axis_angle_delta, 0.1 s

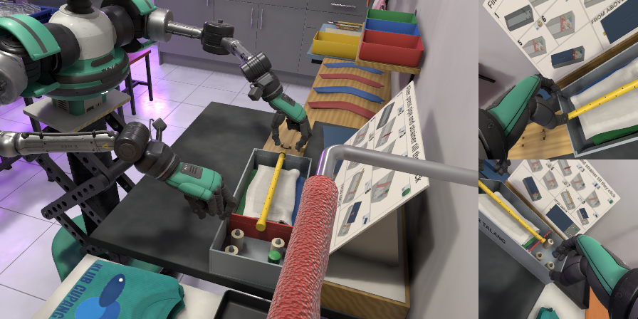R 631 -290 133, 18 8 -98, 91 37 20, 28, tips 15 25 125, 23 68 125, 6 68 125, -10 40 66, -21 39 60. L 677 50 131, 1 0 -100, -97 -23 -1, 40, tips 15 -19 125, 23 -74 125, 6 -74 125, -10 -40 66, -21 -39 59. Base. Camera 909 -796 664, -33 75 -57, 90 43 4

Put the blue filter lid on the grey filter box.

right position: 0.0 0.0 0.0; thumb: -0.1 0.0 -0.1; index: 0.0 0.0 0.0; middle: 0.0 0.1 0.0; ring: 0.0 0.0 0.0; little: 0.0 0.1 0.0
left position: 0.0 4.1 0.1; rotation: -0.27 0.39 0.88 0.7; gripper: 4.0; thumb: 0.0 0.1 -0.1; index: 0.0 -0.1 0.0; ring: 0.0 0.0 0.0; little: 0.0 0.0 0.0
base: 0.0 0.0 0.0
